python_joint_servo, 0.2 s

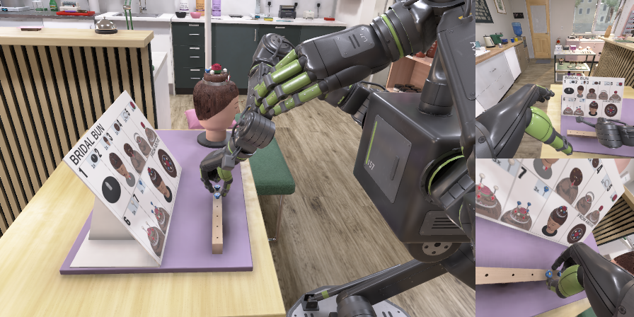R joints 116 15 -116 106 79 -88 114, 472 -81 809, -7 -11 -99, 87 -49 -1, 9, tips 15 30 124, 15 64 125, 6 44 74, -10 40 66, -21 39 60. L joints 120 52 -52 123 92 -103 105, 358 150 1139, 30 -53 -80, -92 -37 -10, 96, tips 15 12 123, 21 -106 124, 4 -106 125, -13 -107 122, -28 -104 102. Torso joints 228. Base. Camera 471 631 1285, -6 -88 -47, -100 5 3
right.servo_j([2.024, 0.269, -2.025, 1.850, 1.380, -1.532, 1.992])
right.gripper.move(0.009)
right.move_thumb(0.015, 0.030, 0.124)
right.move_index(0.015, 0.064, 0.125)
right.move_middle(0.006, 0.044, 0.074)
right.move_ring(-0.010, 0.040, 0.066)
right.move_little(-0.021, 0.039, 0.060)
left.servo_j([2.093, 0.906, -0.905, 2.138, 1.601, -1.799, 1.837])
left.gripper.move(0.096)
left.move_thumb(0.015, 0.012, 0.123)
left.move_index(0.021, -0.106, 0.124)
left.move_middle(0.004, -0.106, 0.125)
left.move_ring(-0.013, -0.107, 0.122)
left.move_little(-0.028, -0.104, 0.102)
torso.move(0.228)
base.move(0.000, 0.000, 0.000)

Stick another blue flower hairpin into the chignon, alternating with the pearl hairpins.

right.servo_j([2.012, 0.263, -2.033, 1.847, 1.370, -1.531, 2.002])
right.move_middle(0.006, 0.043, 0.073)
